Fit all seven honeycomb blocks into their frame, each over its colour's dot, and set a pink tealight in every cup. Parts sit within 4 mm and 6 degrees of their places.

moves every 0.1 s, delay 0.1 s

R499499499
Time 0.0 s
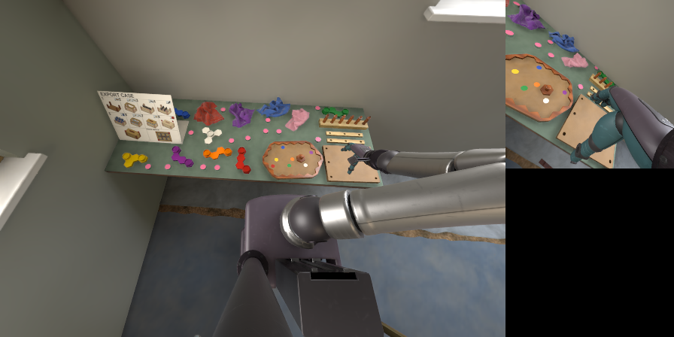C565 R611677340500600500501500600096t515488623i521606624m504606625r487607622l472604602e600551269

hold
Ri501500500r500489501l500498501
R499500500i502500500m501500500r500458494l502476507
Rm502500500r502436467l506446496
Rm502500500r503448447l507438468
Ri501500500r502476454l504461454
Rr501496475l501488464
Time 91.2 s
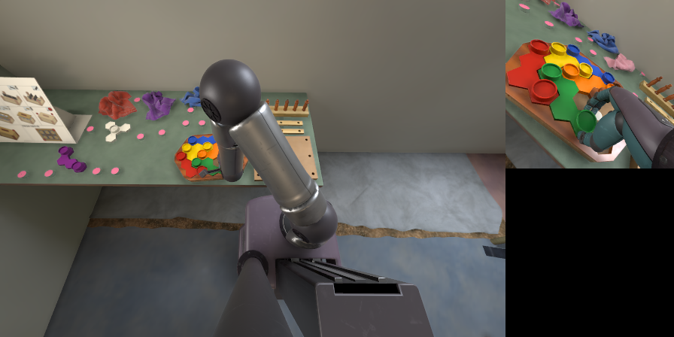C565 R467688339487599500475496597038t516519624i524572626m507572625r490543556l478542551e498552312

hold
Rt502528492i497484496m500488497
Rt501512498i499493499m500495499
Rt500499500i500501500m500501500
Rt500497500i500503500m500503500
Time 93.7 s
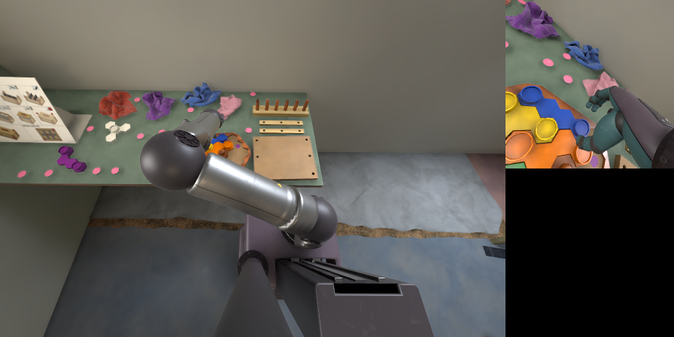C565 R455669386498600501487499599055t515512624i523582625m507582625r490540566l478539559e471570289

R491503550500504497500e478550508
R496502532e486534503
R499502516e490520495
Re493511489
hold
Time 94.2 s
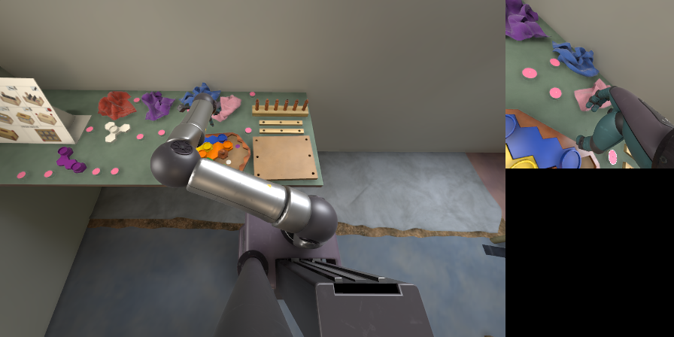C565 R452670399501600501490499600055t515512624i523582625m507582625r490540566l478539559e467582294

hold
hold
R502502502500500500500 B500502502
B500507502
B499515501
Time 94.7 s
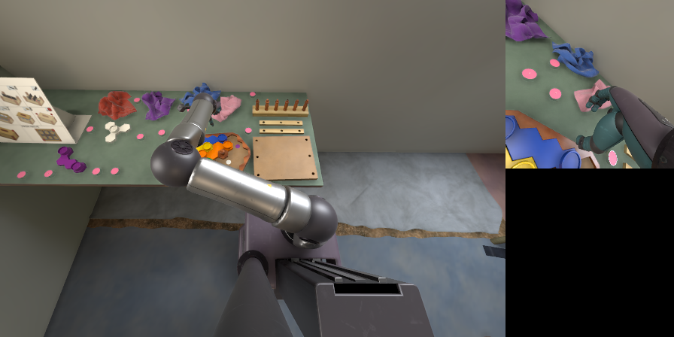C565 R452669400501600501491499600055t515512624i523582625m507582625r490540566l478539559e467582295

B498523499
B498530499
B498535499
R501502500 B498541500
B499545500
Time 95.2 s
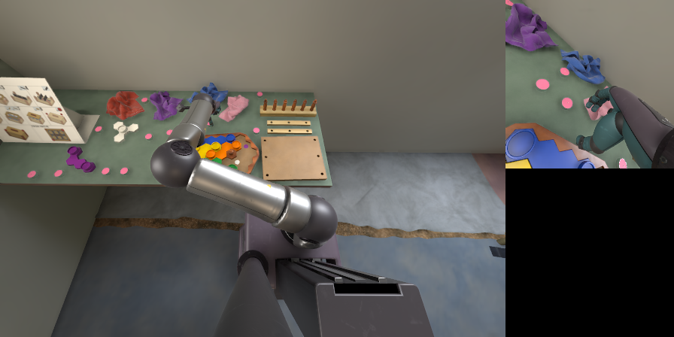C565 R451670399501600501491499600055t515512624i523582625m507582625r490540566l478539559e464582293

B500549501
B500553501
B502561503
B504566502
B503567501
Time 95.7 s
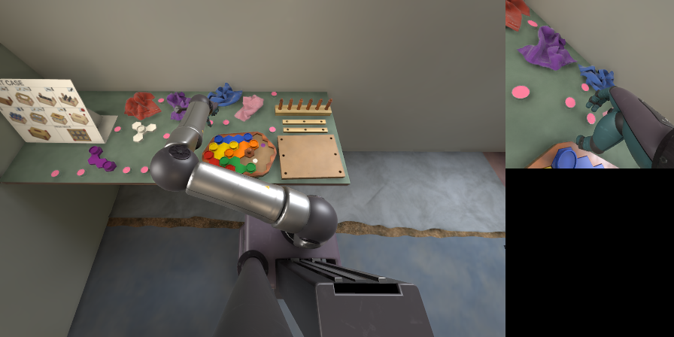C565 R448671399502600501490499600055t515512624i523582625m507582625r490540566l478539559e461585294

B504565497
B503564497
B502565496
B500566497
B498566498
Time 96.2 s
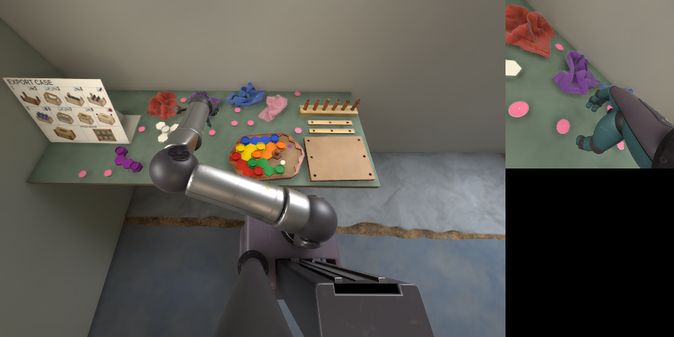C565 R447670397501600501491499600055t515512624i523582625m507582625r490540566l478539559e459584289

B497565500
B496563502
B496561503
B497561507
B499556505
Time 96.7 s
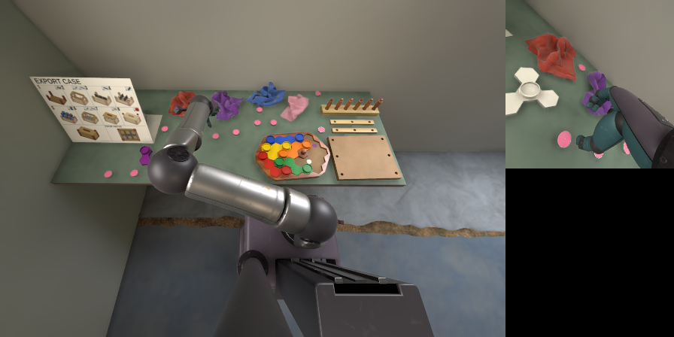C565 R449670397501600501491499600055t515512624i523582625m507582625r490540566l478539559e462583290

B500551503
B501545502
B500540501
B500534501
B500529501
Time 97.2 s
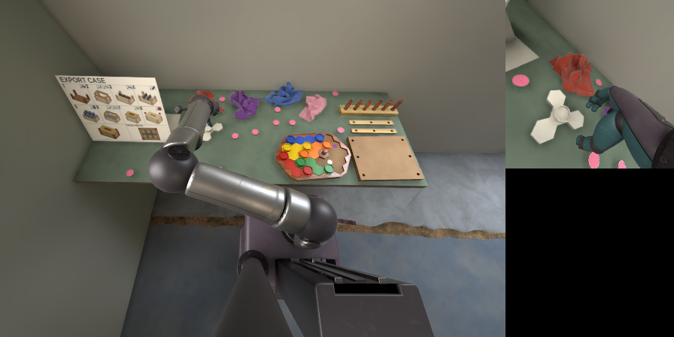C565 R449670396501600501491499600055t515512624i523582625m507582625r490540566l478539559e462582289

B499522500
B498516499
B498509500
hold
hold
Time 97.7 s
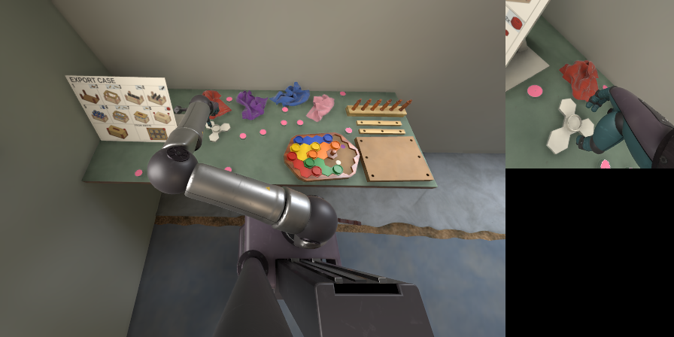C565 R449670395501600501491499600055t515512624i523582625m507582625r490540566l478539559e461583287

hold
hold
hold
R503502506
R506507512
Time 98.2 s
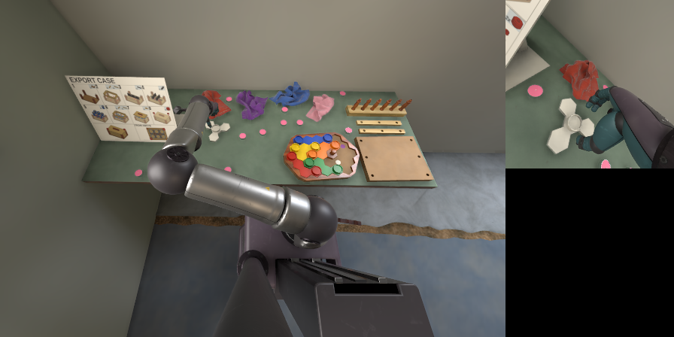C565 R448670396501600501490499600055t515512624i523582625m507582625r490540566l478539559e461583287

R508521515499501501500
R507534514499501502500
R505536509
R503530504
R502517500
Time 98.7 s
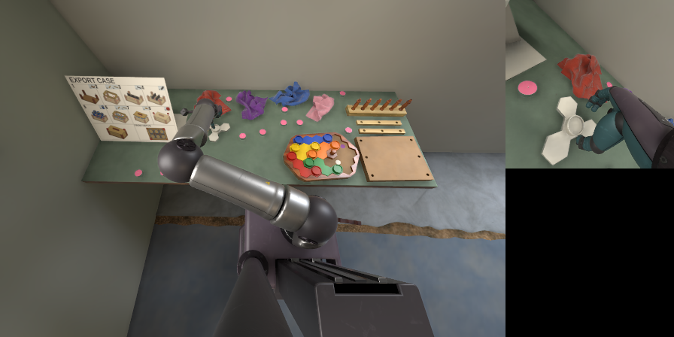C565 R450682401500600500491500600055t515512624i523582625m507582625r490540566l478539559e461589296

hold
hold
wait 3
R501498498
R500497497
R500496497
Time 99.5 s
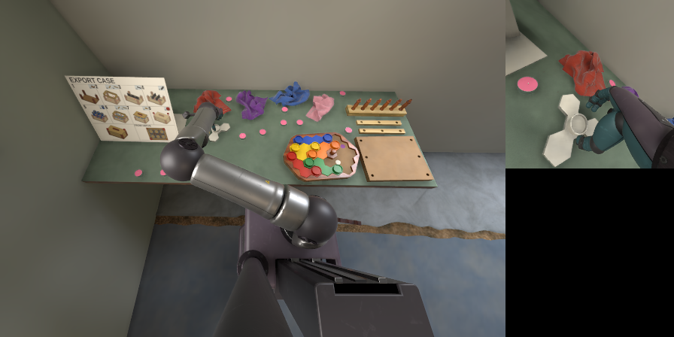C565 R450684400500600500491500600055t515512624i523582625m507582625r490540566l478539559e461589296

hold
hold
hold
R501506500e497510500
R502513501e497514503
R502522501e497518505
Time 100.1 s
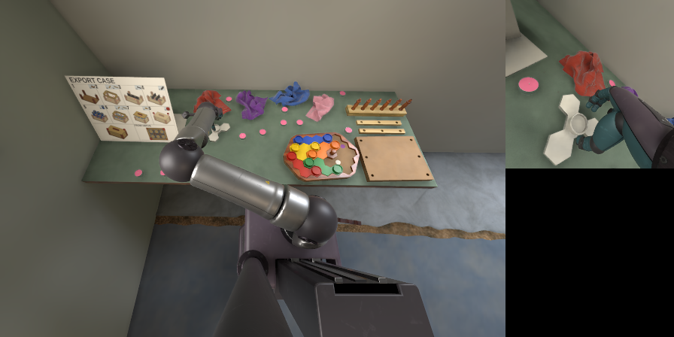C565 R450686400500600500491500600055t515512624i523582625m507582625r490540566l478539559e461591296

R502524500e499515507
R501520499e499513506
R501512499e500507504
hold
R501501499
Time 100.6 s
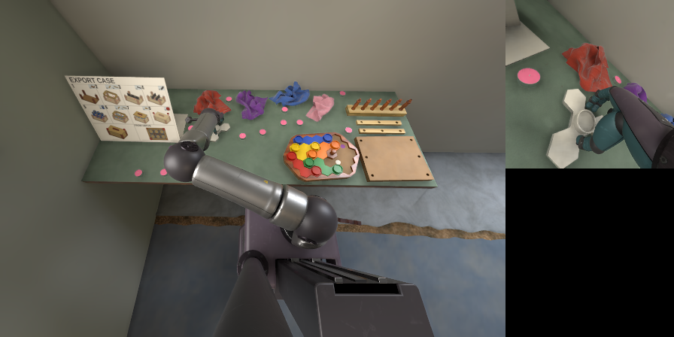C565 R450693400500600500491500600055t515512624i523582625m507582625r490540566l478539559e461595298

hold
Rt500505500i500495500m500495500
hold
Rt500505500i500495500m500495500
Rt500504500i500495500m500495500
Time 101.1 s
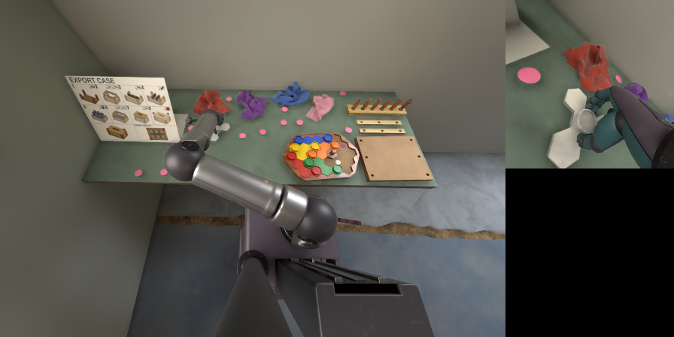C565 R450693401500600500491500600046t515516624i523577625m507577625r490540566l478539559e461595298

Rt500504500i500496500m500495500
Rt500504500i500496500m500495500
Rt500502499i500499500m500499499
Rt500508499i500497500m499497499r500501498l501500499
Rt501514497i500495499m499495498r500500497l501500497
Rt501516497i499494499m499493498
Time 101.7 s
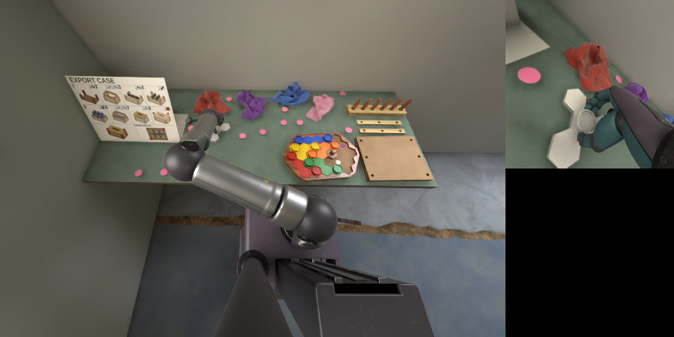C565 R450693400500600500491500600041t515518624i524574625m506574625r490540565l479539559e461595298

Rt501516497i499492498m500492498r500500497
Rr500500497l501501497
hold
Ri499492499r500500497
Rr500501497l500500498
hold
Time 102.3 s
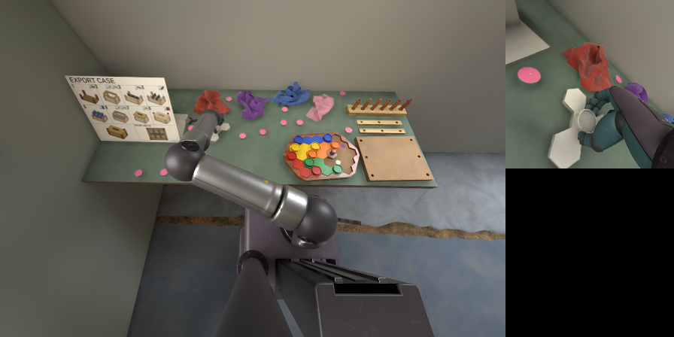C565 R450693400500600500491500600039t515519624i524574625m506573625r490540560l479540554e461595298

R501496499
R501485499r500501498l500501498
R502471499500501500500
R508455497500503500500
R517445494500506500500r500501499l500501499
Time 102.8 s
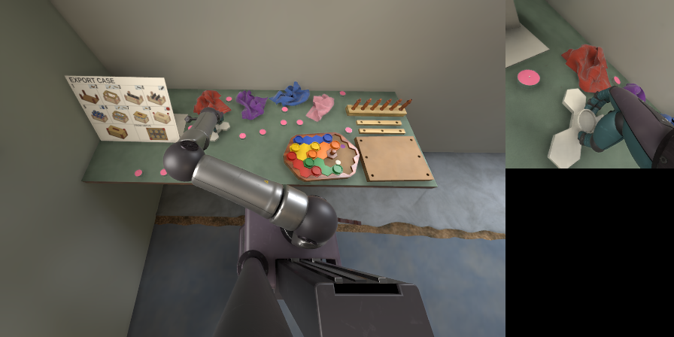C565 R450688400500600500492500600039t515519624i524574625m506573625r490541557l479541551e461591296

R532446489500509500500e502471477
R545455485500512500500
R556468482500514500500r499501499
R562478480500515500500
R565487479500515500500e505481488
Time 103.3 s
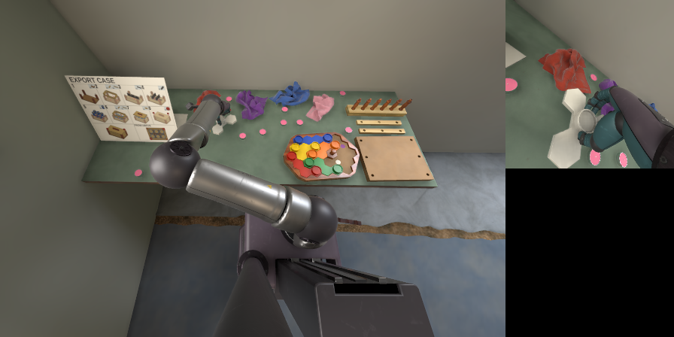C565 R466669395500600500507500600039t515519624i524574625m506573625r490542556l478542551e463577287

R566493478500515500500e505484492
R566497478500515499500
R566498478500515499500
R567499478500515500500
R567499478500515500500e512485507
